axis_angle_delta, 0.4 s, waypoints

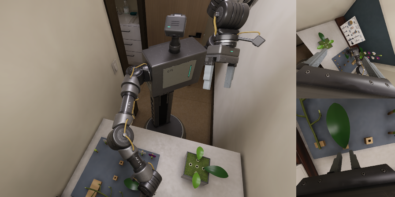R 590 -415 108, -8 -10 -99, -79 61 0, 24. L 459 -58 735, 56 -31 -77, 8 -90 43, 110. Base. Camera 684 -368 1096, -58 16 -80, 35 94 -6

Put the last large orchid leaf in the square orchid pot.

right position: -0.2 -0.3 -4.1; rotation: 0.35 -0.94 -0.04 0.5
left position: 0.0 0.0 -0.1
base: 0.0 0.0 0.0
